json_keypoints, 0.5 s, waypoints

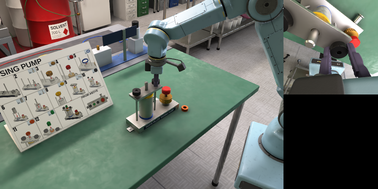R 559 112 181, 0 0 -100, 43 -90 0, 30. Base. Camera 241 816 693, 38 -71 -59, -88 -48 0
{"arm": {"points": [559.0, 112.1, 300.7, 548.1, 135.0, 180.8, 569.8, 89.5, 180.7]}, "base": [0.0, 0.0, 0.000]}

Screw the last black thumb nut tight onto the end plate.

{"arm": {"points": [576.3, 109.9, 299.6, 589.5, 126.7, 179.6, 563.4, 93.3, 179.6]}, "base": [0.0, -0.1, 0.000]}
